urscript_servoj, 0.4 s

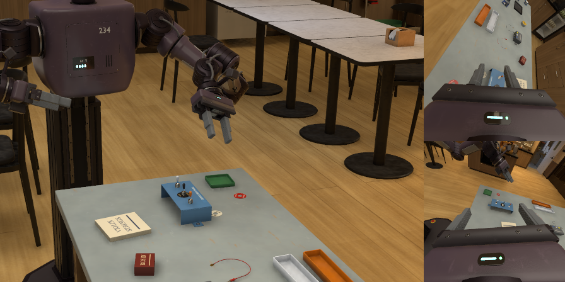R joints 79 81 -71 105 -43 54 -140, 489 -208 1097, 13 93 -34, 94 0 34, 110. L joints 41 39 -26 109 -61 -48 -61, 636 159 1010, 80 -21 -57, 6 -91 41, 44. Torso joints 679. Camera 2121 -649 1606, -83 44 -34, 46 89 2
servoj([1.3781, 1.4184, -1.2395, 1.8315, -0.7498, 0.9353, -2.4478]) # right
rq_move(0) # right
servoj([0.7140, 0.6819, -0.4538, 1.8982, -1.0704, -0.8463, -1.0672]) # left
rq_move(153) # left
set_torso([0.679])

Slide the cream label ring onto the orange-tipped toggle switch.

servoj([1.3776, 1.4193, -1.2393, 1.8322, -0.7489, 0.9360, -2.4475]) # right
servoj([0.8403, 0.4782, -0.4802, 1.6747, -1.3055, -1.0409, -0.7449]) # left
